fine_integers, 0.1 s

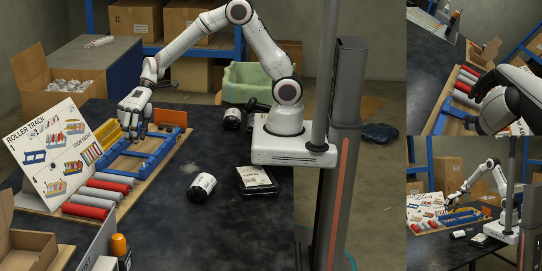R 625 181 163, 4 20 -98, 32 93 20, 40, tips 21 36 177, 34 97 178, 9 97 178, -14 57 94, -31 56 85. Base. Camera 150 1877 977, 12 -90 -42, -99 -13 0
62526,18132,16260,5088,30785,3212,4006,2112,3569,17669,3355,9667,17767,863,9745,17798,-1415,5717,9384,-3066,5553,8486,0,0,0

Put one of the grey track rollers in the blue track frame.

64965,22168,13267,3829,30823,3575,4036,2086,3554,17631,3354,9685,17771,861,9784,17732,-1422,5714,9395,-3036,5556,8492,-16,0,0
